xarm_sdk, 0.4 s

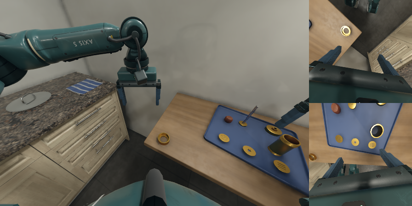R 308 -454 195, 6 9 -99, -28 -96 -10, 110. L 414 50 222, 0 0 -100, 0 100 0, 110. Base. Camera 115 0 455, 78 0 -63, 0 -100 0
right.set_servo_cartesian([307.7, -453.7, 195.1, -174.2, -1.7, -16.5])
right.set_gripper_position(850)
left.set_servo_cartesian([413.7, 49.8, 221.6, -179.9, 0.0, -179.9])
left.set_gripper_position(850)
base.move(0.0, 0.0, 0.0)

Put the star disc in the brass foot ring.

right.set_servo_cartesian([316.0, -440.2, 173.1, -174.5, -0.5, -10.8])
left.set_servo_cartesian([413.8, 49.9, 221.3, -180.0, 0.0, -179.9])
base.move(-0.1, 0.0, 0.0)
